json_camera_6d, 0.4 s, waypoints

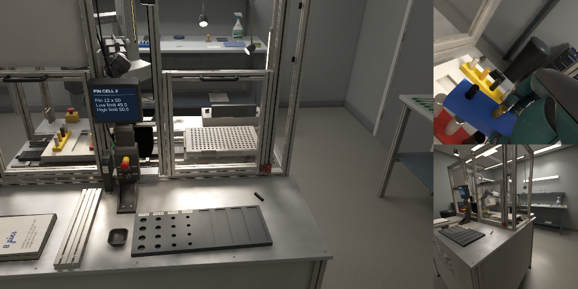R -534 -153 1537, -10 90 42, -95 4 -31, 28, tips 15 27 122, 21 70 123, 4 70 123, -13 70 119, -28 68 107. Base. Camera 1718, 2 -87 -49
{"arm": {"position": [-0.534, -0.153, 1.537], "rotation": [0.294, 0.432, -0.853, -0.951, 0.039, -0.308], "gripper": 0.028, "thumb": [0.015, 0.027, 0.122], "index": [0.021, 0.070, 0.123], "middle": [0.004, 0.070, 0.123], "ring": [-0.013, 0.070, 0.119], "little": [-0.028, 0.068, 0.107]}, "base": [0.000, 0.000, 0.000]}

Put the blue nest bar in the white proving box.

{"arm": {"position": [-0.578, -0.095, 1.498], "rotation": [0.169, 0.425, -0.889, -0.977, -0.048, -0.209], "gripper": 0.014, "thumb": [0.017, 0.058, 0.109], "index": [0.021, 0.053, 0.119], "middle": [0.004, 0.060, 0.120], "ring": [-0.013, 0.065, 0.118], "little": [-0.028, 0.068, 0.107]}, "base": [0.000, 0.000, 0.000]}
